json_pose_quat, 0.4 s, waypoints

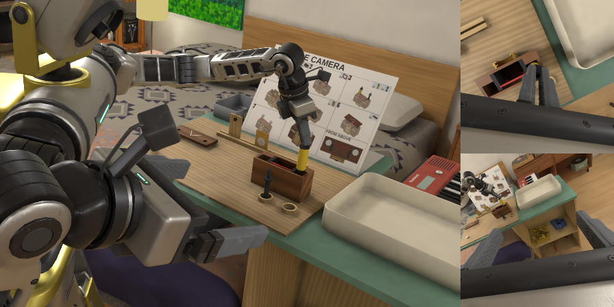R 291 -366 410, 68 66 -33, 65 -74 -15, 110. L 530 325 176, 35 8 -93, 21 -98 0, 7. Base. Camera 271 -811 684, 6 89 -44, 100 -3 9
{"right": {"position": [0.291, -0.366, 0.410], "rotation": [0.259, -0.779, -0.247, -0.516], "gripper": 0.110}, "left": {"position": [0.530, 0.325, 0.176], "rotation": [0.020, -0.978, -0.103, -0.182], "gripper": 0.007}, "base": [0.000, 0.000, 0.000]}

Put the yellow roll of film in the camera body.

{"left": {"position": [0.530, 0.325, 0.167], "rotation": [0.022, -0.978, -0.102, -0.178], "gripper": 0.000}}
